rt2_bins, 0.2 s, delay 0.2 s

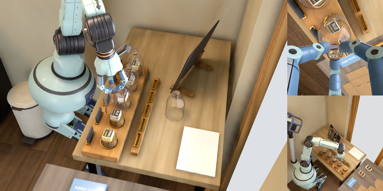R 270 -314 231, 7 4 -100, 50 -87 0, 18, tips 0 -17 145, 15 8 145, -14 8 145. Base. Camera 555 -1059 1013, -16 67 -72, 97 23 0

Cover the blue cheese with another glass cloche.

0 128 129 123 128 129 128 249 128 128 128 128 128 128 128 128 128 128 128 128
